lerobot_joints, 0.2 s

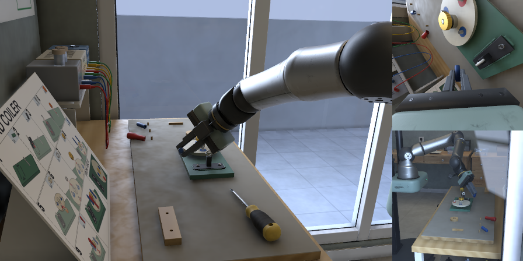R joints -28 71 -77 122 -53 -48 20, 542 -298 82, 55 -44 -71, -47 53 -70, 13. Torso joints 456. Base. Camera 702 558 429, -20 -92 -32, -98 20 3
{"j1.pos": -28.3, "j2.pos": 71.0, "j3.pos": -76.6, "j4.pos": 121.5, "j5.pos": -52.5, "j6.pos": -47.7, "j7.pos": 20.0, "grip.pos": 12, "t1.pos": 456.2, "forward.pos": 0.0, "left.pos": 0.0, "turn_left.pos": 0.0}

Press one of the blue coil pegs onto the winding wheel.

{"j1.pos": -27.5, "j2.pos": 68.3, "j3.pos": -75.1, "j4.pos": 122.3, "j5.pos": -51.7, "j6.pos": -45.5, "j7.pos": 25.3, "grip.pos": 0, "t1.pos": 456.4, "forward.pos": 0.0, "left.pos": 0.0, "turn_left.pos": 0.0}
